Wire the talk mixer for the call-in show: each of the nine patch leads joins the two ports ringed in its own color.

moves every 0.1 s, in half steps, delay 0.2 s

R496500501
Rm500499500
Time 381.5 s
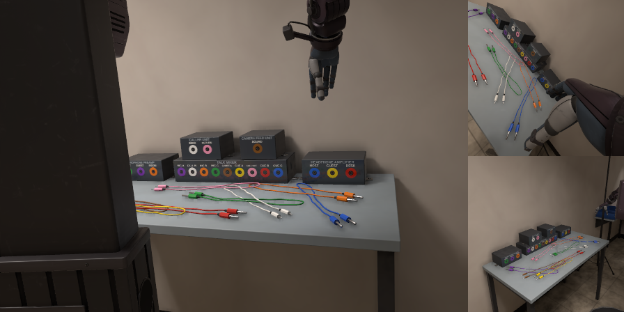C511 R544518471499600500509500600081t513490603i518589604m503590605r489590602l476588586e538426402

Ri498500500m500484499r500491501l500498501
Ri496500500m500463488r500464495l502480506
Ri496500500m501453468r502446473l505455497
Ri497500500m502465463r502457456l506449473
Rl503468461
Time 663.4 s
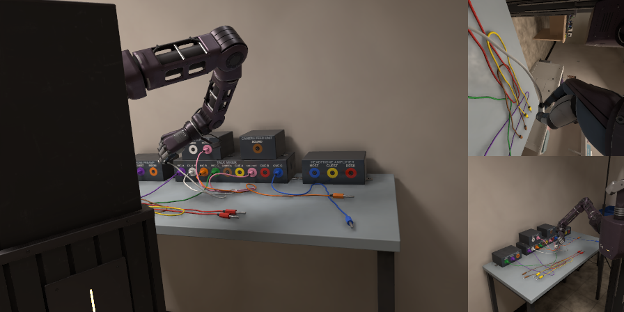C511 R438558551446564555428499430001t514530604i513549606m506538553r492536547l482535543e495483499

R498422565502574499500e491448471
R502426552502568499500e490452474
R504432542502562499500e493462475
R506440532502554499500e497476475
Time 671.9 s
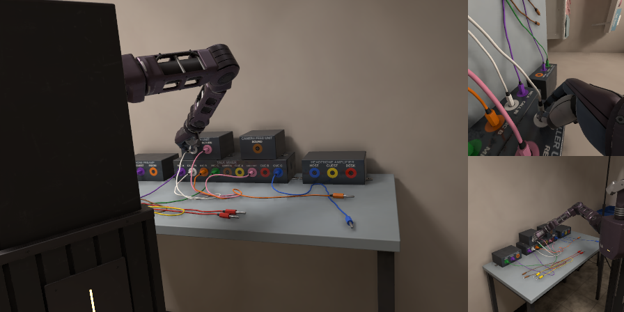C511 R454564600520570568404499529000t514532604i513549606m506538553r492536547l482535543e489495513

Rt500510496i502488496
Rt501500500i501500500
R498500501t500498500i500502500
R497500499t499496500i499504500
R497500495t499494500i499505499m500500502r500500501l500500501
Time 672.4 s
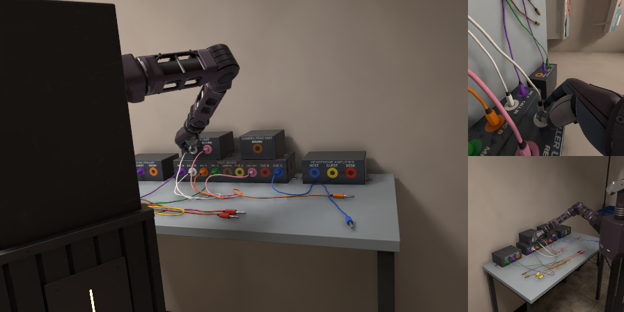C511 R454564600520570568404499529002t515530604i514551606m506538553r492536547l482535543e489495513

R496500491502502499500t498494500m500501503r500500503l500498504
R496500486505504497500t499497501i500502500m500499504r500498505l500499503
R495500485509506496500m500499506r500499503l501498504
R490504483509508496500i500499500r500498503l500500502
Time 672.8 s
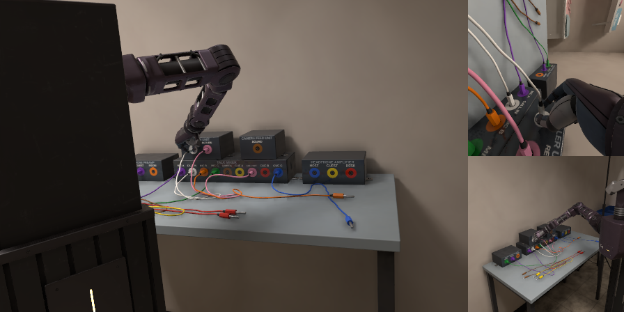C511 R454564599521569569404500530010t513524604i513556605m506538555r492536549l482534545e491497511

R488506484507508497500m500501503r500498503
R487504486507506497500m500500502r500499503l500500501
Rl500500501
Rr500501501l501499502
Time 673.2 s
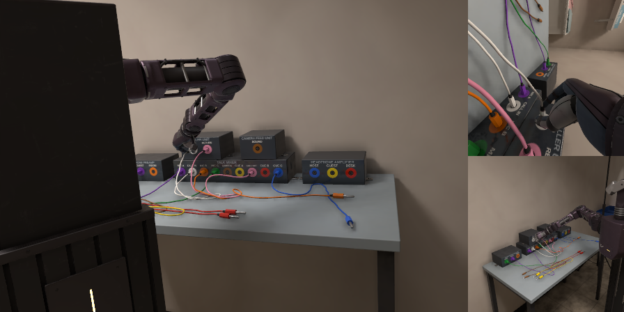C511 R452565596526565572406500534010t513524605i513555605m506537560r492533554l482534548e493504507

Rm500500501l500500501
Rl500500501
Rl500500501
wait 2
R496498497
R495496498503500501500
hold
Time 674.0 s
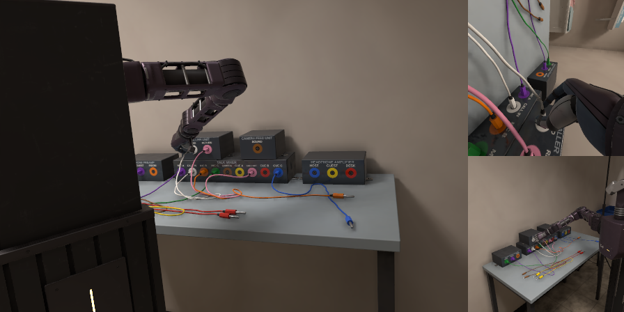C511 R452565595527563572406501535009t513524605i513555605m506537562r492534555l482533550e493504507

hold
R497498499
Rt500506500i500495500
hold
Rt499506500i500495500
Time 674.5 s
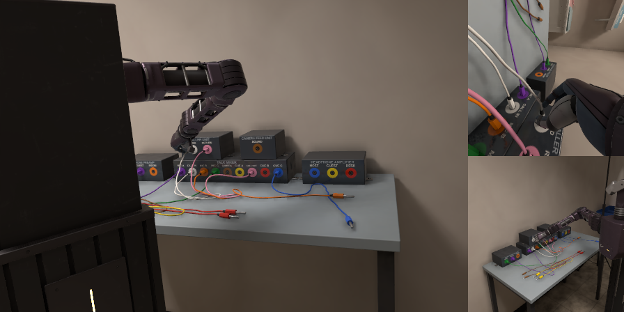C511 R452565595527563573406500535009t513524605i513555605m506537562r492534555l482533550e494505506

Rt500502499i500498499
Rt500507498i501493498l500500499
Rt501514495i502486495m500500497r500500498l500500498
Rt502520492i503481492l501500498
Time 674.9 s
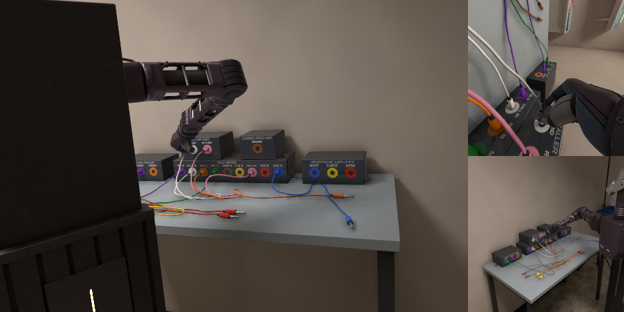C511 R452565595527563573406500535000t513530604i513549605m506537562r492534555l482533550e494505506

Rr500500498l501500498
Rm500500497r500500498l501500498
R499498503t501510496i499489496r500500498
R501498506t501504499i497495498m500500497r500500498l500500498
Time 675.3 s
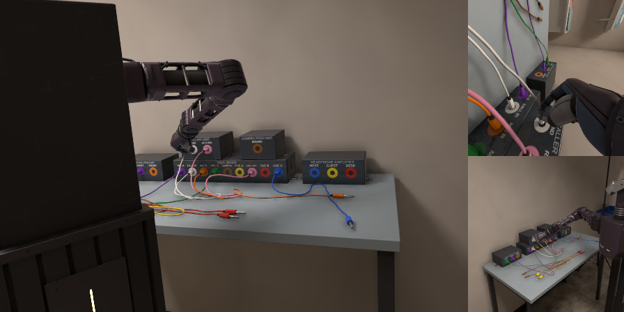C511 R452565595527563573406500535000t513534603i517546605m506537559r492534553l482533548e494505506

R502498510m500500498r500500498
R505500511r500501498l500501499
R505502511m500500501
Rr499501500
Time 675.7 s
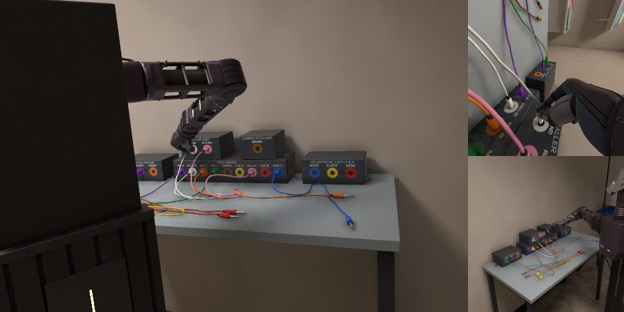C511 R452564596527563573406499535000t514535603i514544604m506537556r492534550l482533546e493504507

hold
Rr500500501l500500501
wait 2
R506506508
R508508512
R512508516
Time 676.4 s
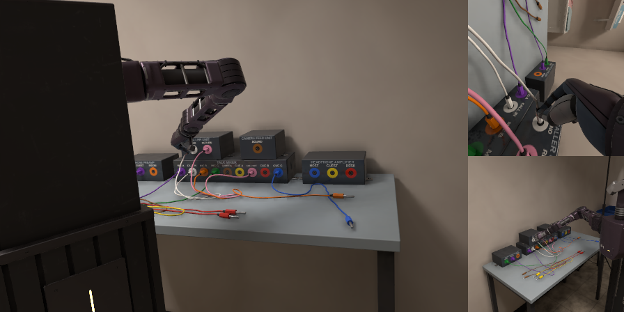C511 R452564596527563573406499535000t515535603i514544604m506537557r492535551l482534546e493504507

R513510523
R515510528t499505498i501494498
R515510533t498503499i501495499
R515512533
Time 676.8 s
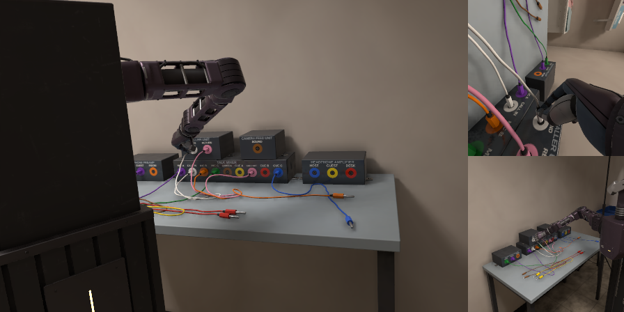C511 R452564596526563573406499534000t517537603i514546604m506537557r492535551l482534546e493504508

Ri501494498m500500501
R506516517t496498501i501497499r500500501l500499501
R502512499t499492501i499505500m500499503r500499502l500500501
R500510496t501488502i499510501m499499504r500499504l500500501
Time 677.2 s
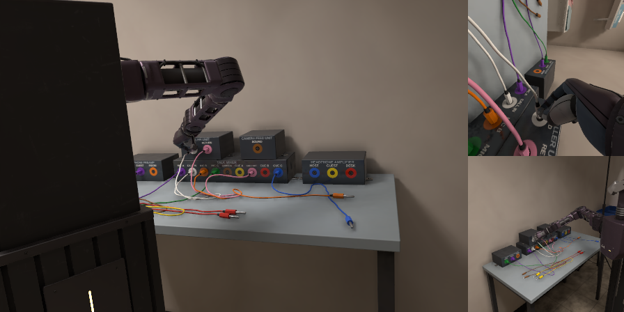C511 R453563599526563573406499534000t513536603i514545604m506537557r492535551l482534546e492504509

R496508491t501487502i499510501l500500501
R492498488t501490501i499507500l500500501
R491494485t500496500i500503500m500500501l500499503
Rt500499500i500501500e502508495
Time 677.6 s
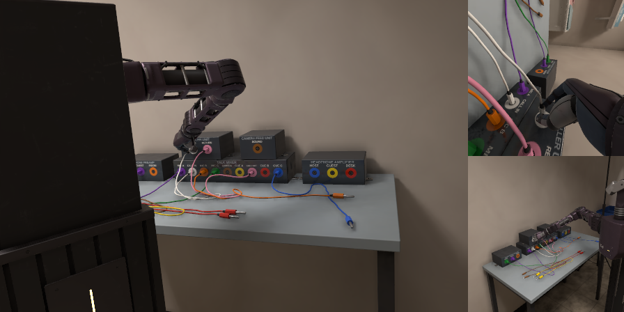C511 R453565598527563573406500535009t513524605i513555605m505536561r492534555l482534548e493505508

R496498497t500501500i500499500
hold
hold
hold
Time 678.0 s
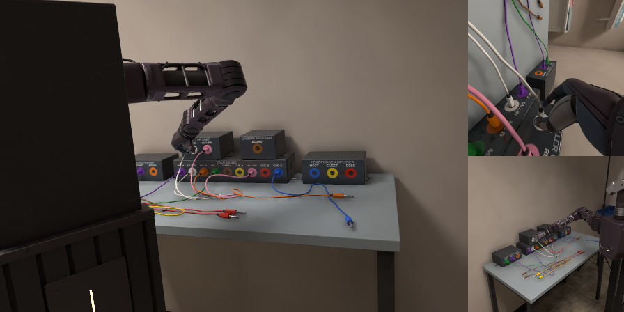C511 R452564596527563573406500535012t513522605i513557605m505536562r492534555l482533550e494506507

R497500493
R495502489
R494502492
R496502495
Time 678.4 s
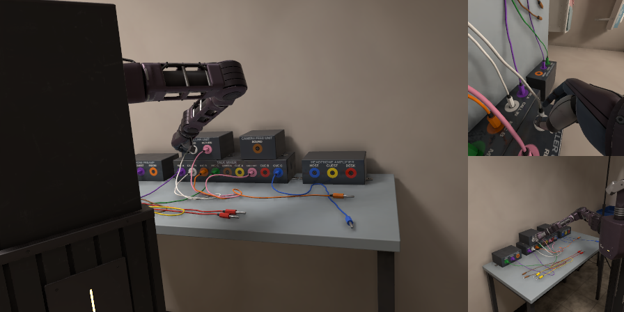C511 R452565595527563573406500535011t513522605i513556605m505536562r492534555l482533550e494506506

R496500497499500498500
hold
hold
Rt500505500i500495500
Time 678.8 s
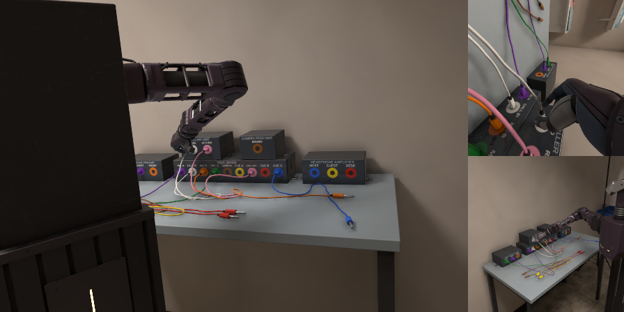C511 R452565595528563573406501535011t513522605i513556605m505536562r492534555l482533550e494506506

hold
Rt500505500i500495500
Rt500505500i501495500
Rt500505500i501495500
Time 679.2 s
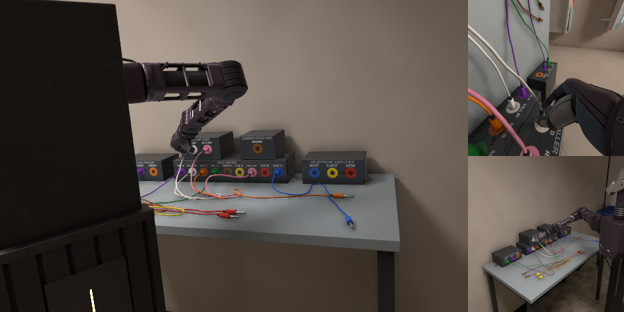C511 R452565595528563573406501535004t513527605i513551605m505536562r492534555l482533550e494506506

Rt500505498i501494498l501500499
Rt500501500i500499500l501500500
Rt501507498i501493498m500500499l500500499
Rt501515495i502486495m500500498r500500498l500500498
Rt502520491i503481491m500500497
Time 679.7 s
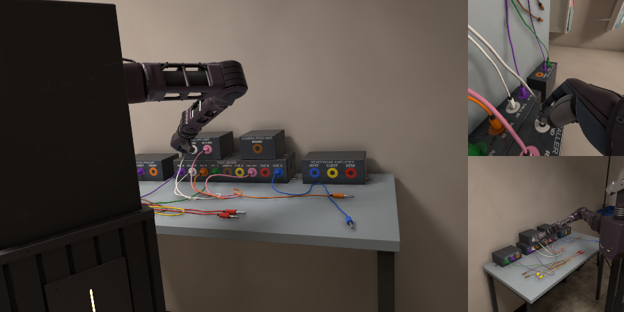C511 R452565595528563573406501535000t513530604i514548605m505536562r492534555l482533550e494506506

Rt502517493i503483493m500500497r500500497l501500498
R502498504t501509497i502491497m500500497l501501498
R502498508t501504499i500495498m500500497r500500498
R502496510t500504499r500500498l500500498
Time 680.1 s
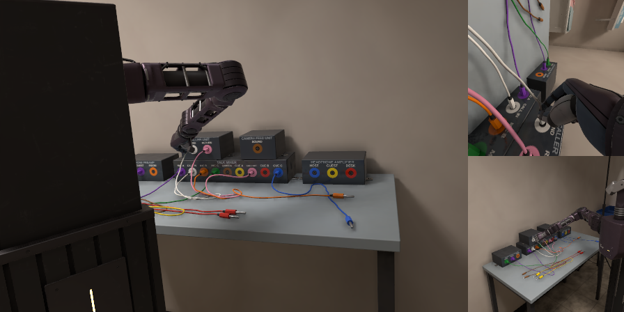C511 R452565595527563573406500535000t513533604i515546605m505536558r492534552l483533547e494506506

R504496514m500501498l500500498
R505498511r500501499
Rt498507498i500493498l500501499
Rr499501499
